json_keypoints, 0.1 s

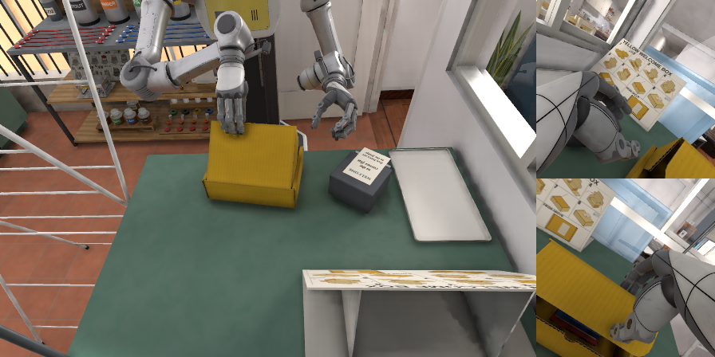R 645 46 171, 27 3 -96, 96 -9 27, 55, tips 13 14 134, 25 85 135, 7 85 135, -12 85 131. L 650 264 151, 77 -56 -32, -62 -78 -11, 44, tips 14 -20 134, 25 -80 135, 6 -81 135, -11 -81 131. Base. Camera 1301 173 690, -66 -7 -75, -3 100 -7
{"right": {"points": [612.9, 42.4, 286.2, 609.2, 48.9, 160.7, 681.3, 42.1, 180.7], "thumb": [12.6, 14.0, 134.3], "index": [24.6, 85.4, 135.3], "middle": [6.5, 85.3, 134.9], "ring": [-11.8, 85.4, 131.3]}, "left": {"points": [557.7, 331.1, 189.3, 630.0, 239.2, 147.5, 669.2, 288.7, 154.8], "thumb": [13.6, -20.4, 133.8], "index": [24.7, -79.9, 135.2], "middle": [6.2, -80.5, 135.2], "ring": [-11.2, -80.8, 131.4]}, "base": [0.0, 0.0, 0.000]}

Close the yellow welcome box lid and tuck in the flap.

{"right": {"points": [605.4, 42.6, 261.3, 621.0, 46.9, 138.9, 675.3, 40.8, 159.5], "thumb": [13.6, 23.0, 133.3], "index": [24.6, 81.4, 135.3], "middle": [6.5, 82.3, 134.9], "ring": [-11.8, 79.4, 131.3]}, "left": {"points": [558.4, 330.5, 189.3, 630.8, 238.9, 147.6, 669.7, 288.0, 154.8], "thumb": [13.5, -20.6, 133.7], "index": [24.7, -79.5, 134.7], "middle": [6.2, -80.6, 135.2], "ring": [-11.2, -80.7, 131.4]}}
